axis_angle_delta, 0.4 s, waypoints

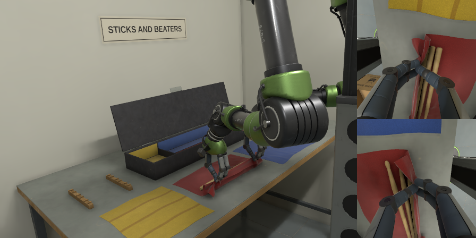R 306 -116 854, -7 0 -100, -100 0 7, 0, tips 0 -5 145, 12 4 147, -12 4 147. L 309 117 853, -8 0 -100, 100 0 -8, 0, tips 0 6 145, 12 -2 146, -12 -4 146. Base. Camera -289 822 1295, 72 -65 -24, -68 -73 -8

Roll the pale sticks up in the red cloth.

right position: 1.2 -0.1 -0.1; rotation: -0.10 1.00 0.01 2.1; thumb: 0.0 2.8 -1.8; index: 0.0 -2.3 -1.3; middle: 0.0 -2.3 -1.3
left position: 1.1 0.0 -0.2; rotation: 0.13 0.99 -0.01 2.2; gripper: 0.0; thumb: 0.0 -2.8 -1.9; index: 0.0 2.1 -1.3; middle: 0.0 2.2 -1.3
base: 0.0 0.0 0.0
